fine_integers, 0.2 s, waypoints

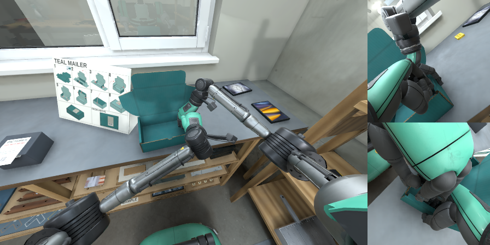R 549 -141 811, 2 -24 -97, -10 97 -24, 14, tips 14 32 123, 21 60 125, 4 62 124, -12 63 121, -28 62 109. L 499 -143 863, 42 -6 -90, -89 14 -43, 0, tips 21 -44 80, 17 -50 125, 6 -43 75, -10 -41 66, -22 -39 60. Base. Head -12 36. Camera 154 -17 1262, 68 -16 -71, -20 -98 3
54907,-14097,81101,-1583,31100,-3805,1359,1425,3228,12341,2083,6013,12476,384,6162,12444,-1207,6310,12134,-2818,6181,10921,49863,-14320,86309,-18326,21344,-4790,0,2111,-4420,8015,1697,-4976,12514,592,-4323,7451,-998,-4063,6627,-2204,-3910,6009,0,0,0,-2019,6335

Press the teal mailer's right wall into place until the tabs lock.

55057,-14097,81021,-1529,31112,-3817,1264,1525,3128,12441,2083,5713,12576,383,5755,12571,-1207,5909,12134,-2718,5981,10921,49963,-14318,85811,-18407,21545,-4379,0,2118,-4428,8001,1797,-4276,12314,575,-4320,7481,-1037,-4038,6643,-2216,-3867,6015,2,-14,-5,-2010,6339
